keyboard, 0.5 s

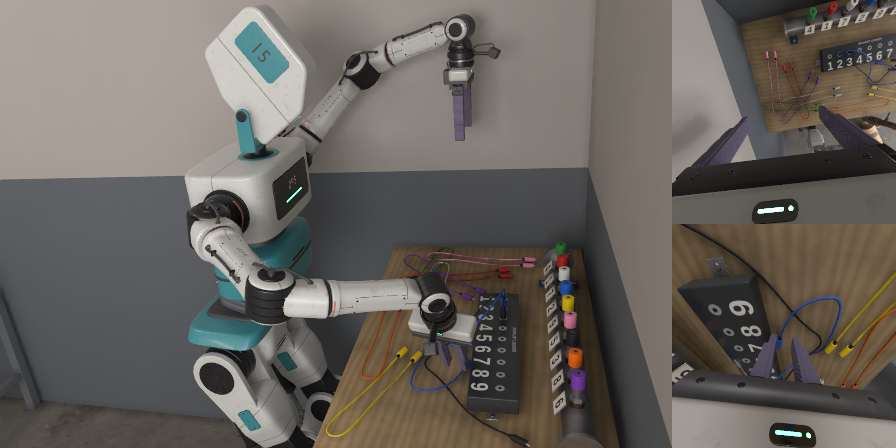R 169 816 1116, 21 90 38, -87 0 49, 27. L 292 442 1616, 0 100 0, -31 0 -95, 128. Base. Camera 1659, -4 39 92, 99 11 0

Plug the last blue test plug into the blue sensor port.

R> d1 f24
